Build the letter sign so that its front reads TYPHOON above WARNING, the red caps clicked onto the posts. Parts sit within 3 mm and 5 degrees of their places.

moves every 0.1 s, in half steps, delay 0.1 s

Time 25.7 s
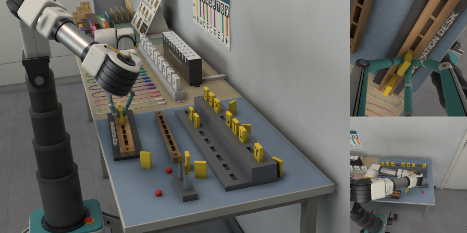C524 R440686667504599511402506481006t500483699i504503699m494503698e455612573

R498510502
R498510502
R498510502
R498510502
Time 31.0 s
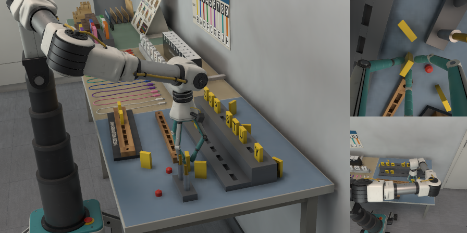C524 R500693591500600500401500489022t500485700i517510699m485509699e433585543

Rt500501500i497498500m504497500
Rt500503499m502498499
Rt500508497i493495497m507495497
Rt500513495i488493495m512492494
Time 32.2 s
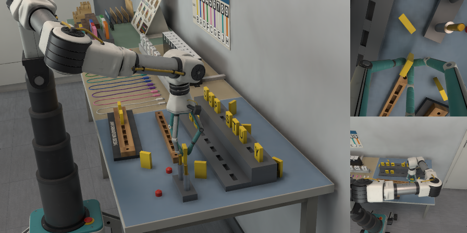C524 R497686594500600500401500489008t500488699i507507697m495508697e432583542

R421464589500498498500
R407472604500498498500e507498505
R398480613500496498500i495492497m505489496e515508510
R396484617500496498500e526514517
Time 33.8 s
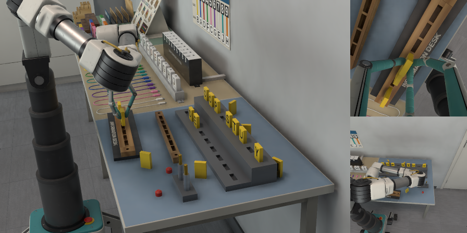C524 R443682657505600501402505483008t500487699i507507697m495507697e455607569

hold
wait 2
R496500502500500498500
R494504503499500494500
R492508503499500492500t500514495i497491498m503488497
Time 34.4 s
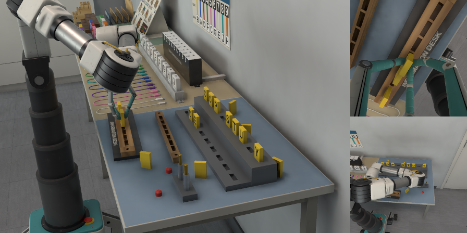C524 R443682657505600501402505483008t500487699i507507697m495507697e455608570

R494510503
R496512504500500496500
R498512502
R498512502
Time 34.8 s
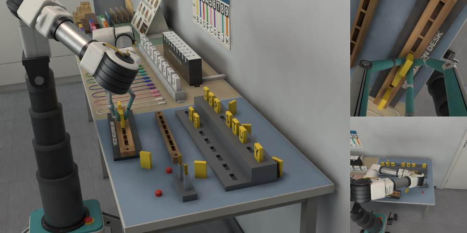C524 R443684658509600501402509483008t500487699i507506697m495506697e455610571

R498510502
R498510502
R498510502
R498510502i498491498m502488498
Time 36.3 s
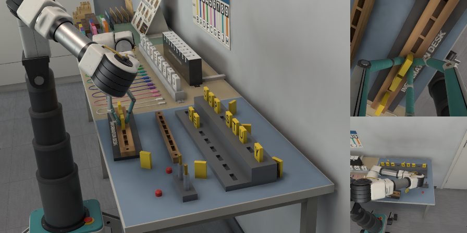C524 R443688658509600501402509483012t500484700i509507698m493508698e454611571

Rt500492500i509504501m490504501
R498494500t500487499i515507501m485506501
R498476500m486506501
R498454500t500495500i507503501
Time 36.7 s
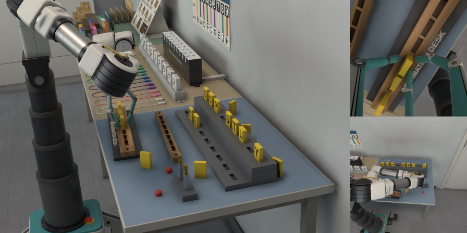C524 R443688658509600501402509483038t500473699i521513699m480513699e454611571

R498438500m496501500
R500430498
R506434487i501500500
R511444475500496500500
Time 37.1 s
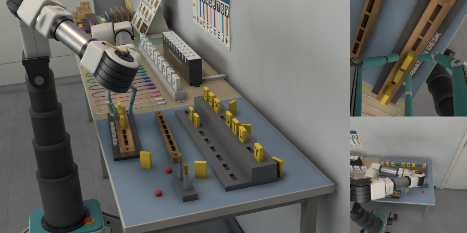C524 R443678657509600501402509483046t500470700i525515699m474515699e456609570

R519456458500488502500
R525466443500478502500
R533476423498466504500
R541484410498456504500
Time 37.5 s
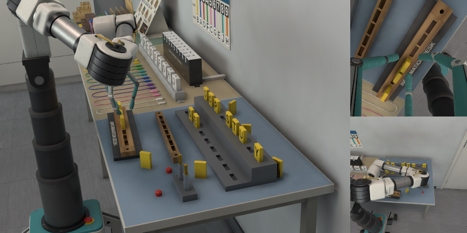C524 R447671648508600502404508473047t500470700i526515699m474515699e450597559

R547494393498446504500
R553504379498438504500
R554510369497434506500
R554516367495432505500
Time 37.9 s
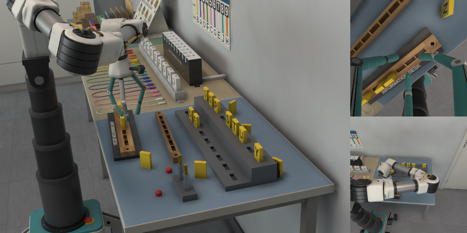C524 R454671632505600502415505447047t500470700i526515699m474515699e438586546

R552520367495432505500
R547524373496434504500
R540528384496442502500
R532532401496454502500
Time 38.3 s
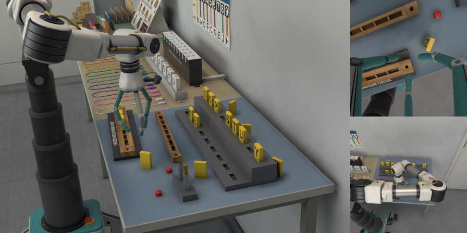C524 R462675610501600501441501420047t500470700i526515699m474515699e422574537

R525534426498470500500
R516534448498484500500
R509528471
R504522486
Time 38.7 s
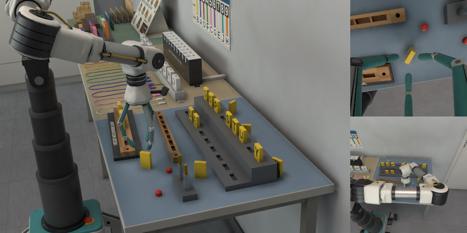C524 R466681597500600500455500411047t500470700i526515699m474515699e416570535

hold
hold
R498500502
hold
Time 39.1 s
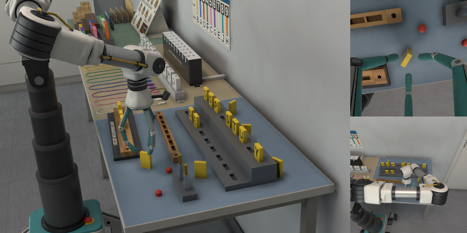C524 R467683596500600500455500410047t500470700i526515699m474515699e416571535

hold
R498514504t500505500i496498500m504498500
R498530504
R498542504t500505500i496498500m504498500
R498544502500500500500t500505500i496498500m504498500
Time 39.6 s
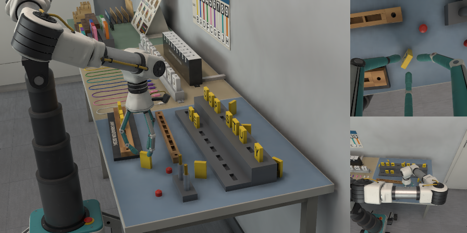C524 R467686596500600500455500411038t500475700i522513699m478513699e417572535

R498536504t500505500i496498500
R498526502t500505500i496498500m504498500
R498514502t500505500i496498500m503498500
Rt500505500i496498500m503498500
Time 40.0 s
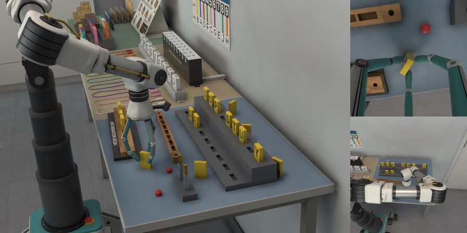C524 R467692596500600500455500410027t500481700i518510699m482511699e419575536

Rt500505500i496497500m503498500
Rt500505500i496497500m503498500
Rt500501500i496497500m504498500
Ri501500500m504498500
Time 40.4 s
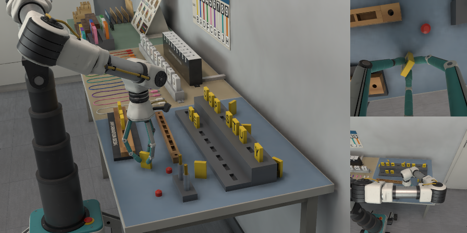C524 R467693596500600500455500411018t500486700i513508700m485509699e420575536

Rt500500499m504497500
Rm504497500
R498488504m504497500
R495472507500498500500t500506498i494496498m504497498
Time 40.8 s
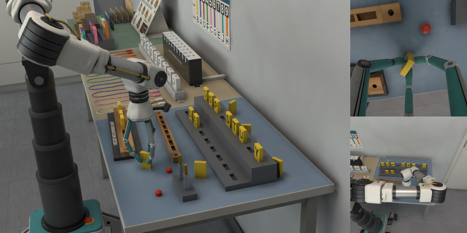C524 R467693596500600500455500410017t500485700i515509700m490507700e420575536

R490460517500488500500t500511497i488493496m509494496
R484456530500472500500t500514495i485491494m513491493
R479460542500450500500i490492496m511490495
R476466550502428500500t500513496i496492498m507489496
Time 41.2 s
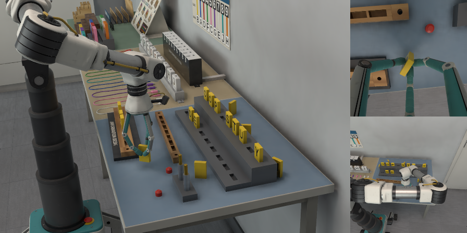C524 R466687599500600500464500407008t500487699i506507697m495507698e419574536

R474474551502412500500t500512496i496491497m506488496
R474478553502406500500i496491497m505488496
R473482555502404500500
R473484557502402502500i497491498m504488496
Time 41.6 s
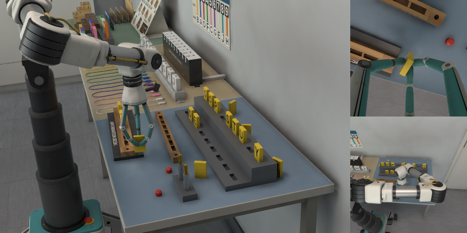C524 R462683608500600501511501401007t500486699i507506697m495506698e421575536

R473486555502402502500
R473486555502402502500e531514514
R473488555502402502500i498491498m503488497
R473488557502402502500
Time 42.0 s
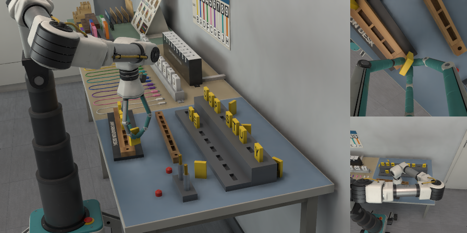C524 R458681617498600502562503422007t500486699i507506698m495506697e425579539

R473490557502402502500
R473492557502402502500i499491498m502487497
R473494557502404502500
R473496557502406502500
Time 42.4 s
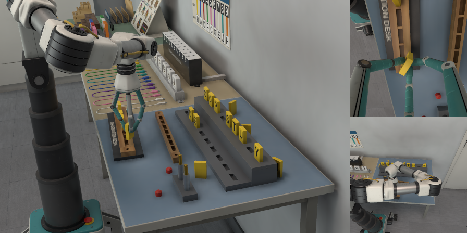C524 R454680626496600501594504467008t500485699i507505697m494505698e433583543

R473500557500418502500t500514495i500491498m502488497
R473506555500436502500t500514496i491494496m510493496
R478510548500460500500
R484514532500480500500
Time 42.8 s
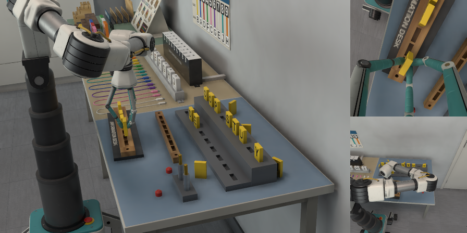C524 R450681635495600499599505511007t500486699i506506697m495506698e441589549

R490512519500492500500t500512496i492492496m508490495
hold
hold
hold
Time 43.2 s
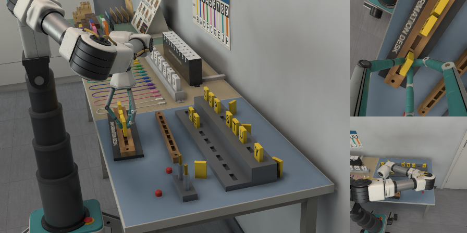C524 R449683638495600499598505517007t500486699i506506697m496506697e445592552

hold
R496500502
R496502502498502502500i493491496m507489496
R496506502498502504500
R498508502
R498510500
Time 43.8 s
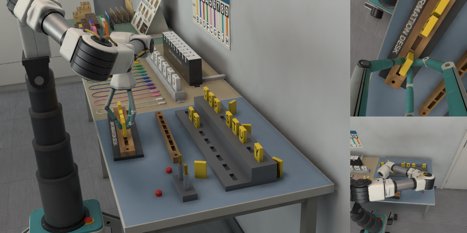C524 R448683638493600498598507516007t500486699i506506697m496506697e445593553

R498510500
R498512502
R498512502
R498512502
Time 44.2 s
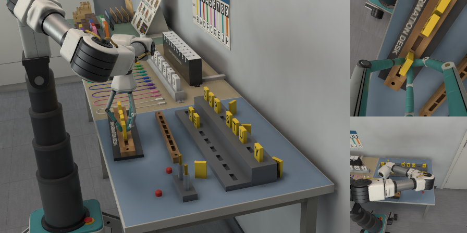C524 R448686638493600498598507516007t500486699i506506697m496506697e445594553

R498510502
R498510502
R498510502
R498508502t500513496m506489496
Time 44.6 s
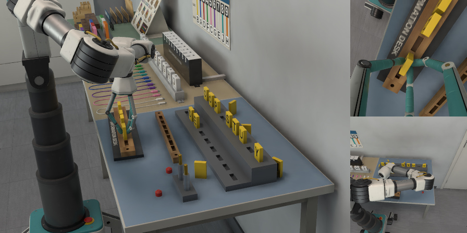C524 R448688638493600498598507516007t500486699i506506697m496506697e445595553

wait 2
Rt500510497i496493498m505491497
R498498502t500503499i498498499m502497499
Rt500499500i501500500m499500500
Rt500499500i501501500m499501500
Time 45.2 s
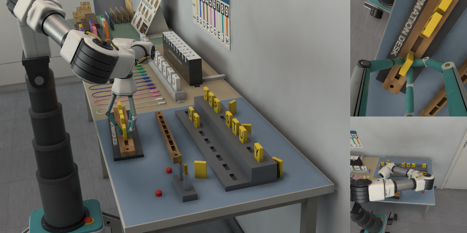C524 R448688638493600498598507516008t500485699i506506697m495506697e445595553

Rt500499500i502501500m498501500
Rt500498500i502501500m498501500
Rt500495500i506503501m492503501
R498494502t500489500i512505501m486506501
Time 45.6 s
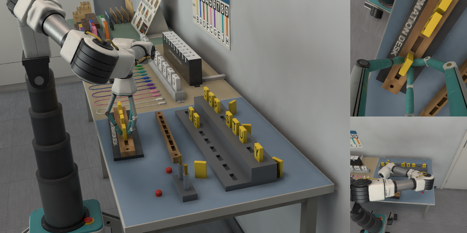C524 R448688638493600498598507516014t500482699i508508697m493508698e445595553

R498474502t500489500i515506502m484506501
R498452502
R505438507i506503501
R518436514500502500500m498501500
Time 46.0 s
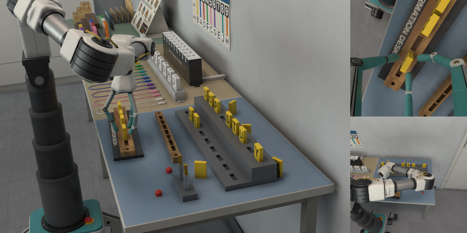C524 R449683638493600498598507516044t500470699i524514699m476514699e445593553

R551446528498506500500
R583456546498512500500i501500500
R612466562500522498500e556502553
R626474571500532496500
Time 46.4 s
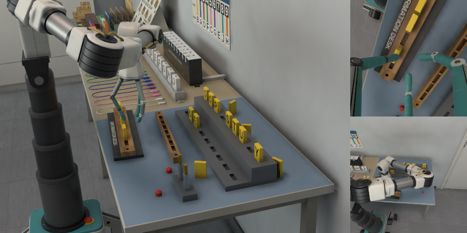C524 R458676642493600498599507512046t500470699i525515699m475515699e449592556

R634480574500538496500
R636484576500540496500
R638486575500542496500
R638488577501542494500
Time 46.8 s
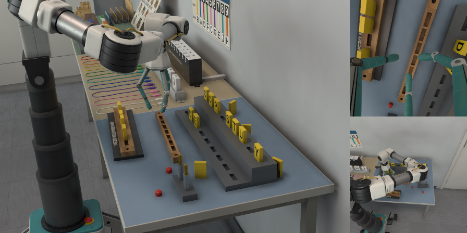C524 R480673654494600499599506491046t500470699i526515699m475515699e460594568

R636488576499542494500
R636488576499542494500
R636486576499540494500
R638488575499540494500
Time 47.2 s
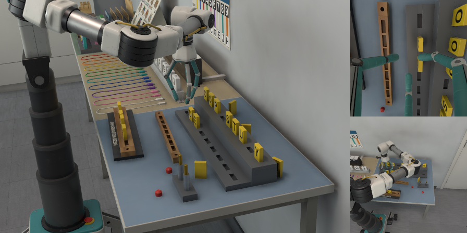C524 R504671666496600500594504467046t500470699i526515699m475515699e470596583

R636490574499540494500
R634494574499540494500
R627504569499538494500
R613514564499532494500
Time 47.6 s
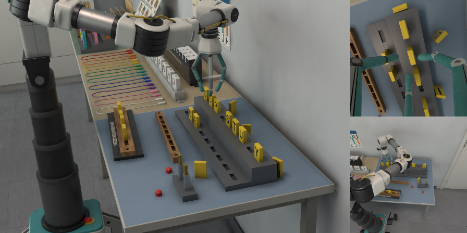C524 R527670678497600500585502447046t500470699i526515699m475515699e478595602

R594528553499524494500
R576542541
R555550529500508496500
R534554518
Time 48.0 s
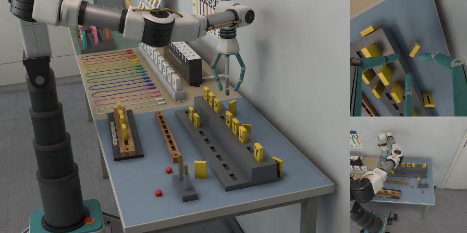C524 R543675687498600499577501436046t500470699i526515699m475515699e481594622

R517544510
R505530505
R502516502
hold
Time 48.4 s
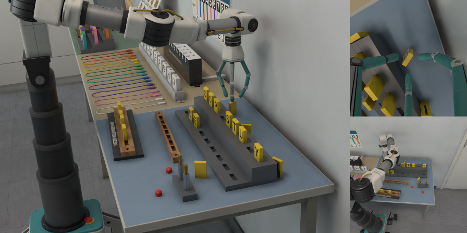C524 R547683688499600500576501435046t500470699i526515699m475515699e481596629

hold
hold
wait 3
R496514502500500498500t500503500i498499500m501499500
R496530500t500505500i496498500m503498500
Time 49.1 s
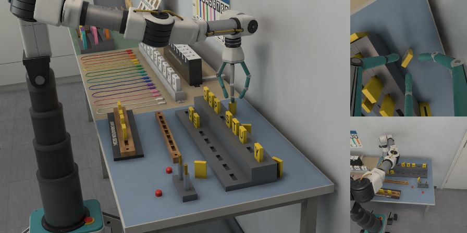C524 R547683688499600500576500435046t500470699i526515699m475515699e481596630

R496542500t500505500i496498500
R496542502t500505500i496498500m503498501
R498534502t500505500i496497500m503498501
R496524500t500505500i496497500m504498500
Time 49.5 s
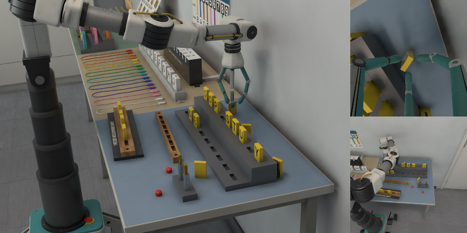C524 R547689688500600500576500435036t500477699i521512699m478513699e480599631

R498512500t500505500i496498500m505497500
Rt500505500i496498500m505497500
Rt500505500i496498500m504497500
Rt500505500i496498500m505497500
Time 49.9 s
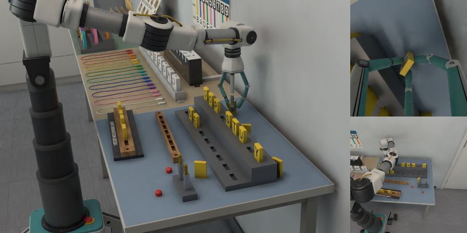C524 R547693688500600500576500435023t500484699i516509699m483510700e479600632

Rt500501500i496497500m505497500
Rt500499500i500499500m505497500
Rt500505498i496497498m504497498
Rt500511496i491495496m507495496
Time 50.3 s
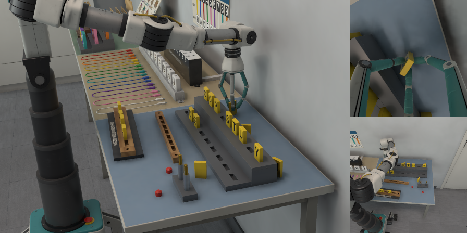C524 R547693688500600500576500435017t500484700i513508700m488507700e479600632

R496496502t500516495i486491494m511492494
Ri489490495m510491495
Ri494490497m508490496
Rt500512496i496489497m506489497
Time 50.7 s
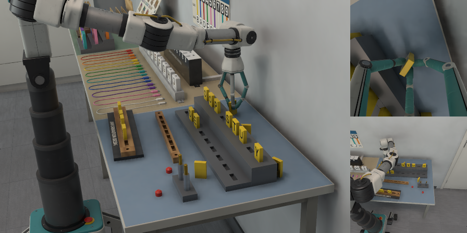C524 R547693688500600500576500435009t500487699i506507697m493507698e479600632

Rm505489497
hold
Ri491492496m509492496
R496484500
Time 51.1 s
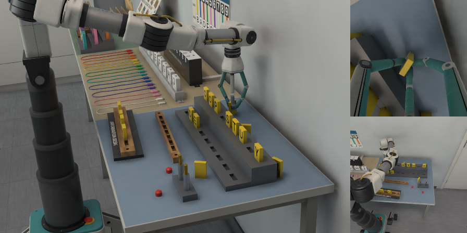C524 R547693688500600500576500435008t500487699i507506697m493506698e479600632

R496460500
R496424502
R496388502
R492368499500496500500
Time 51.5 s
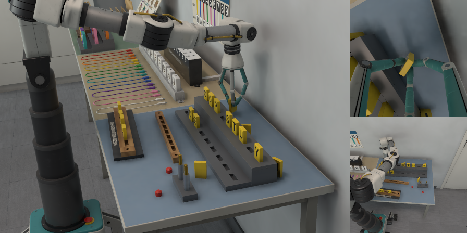C524 R547688688500600500576500435007t500487699i505507697m494507698e480598630

R489364495500490500500i493491496m507491496
R468386482500484502500
R442420465500480502500
R412456445500476502500
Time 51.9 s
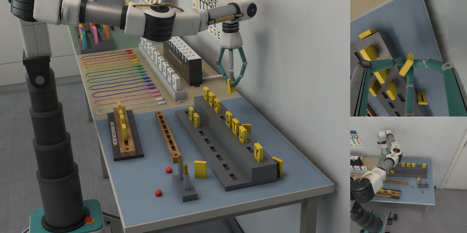C524 R544665687501600500580500440007t500487699i505507697m494507697e482589619

R388480428500470502500
R371492418500468504500
R363498413500466504500i494490497m507490496
R361498413500466504500
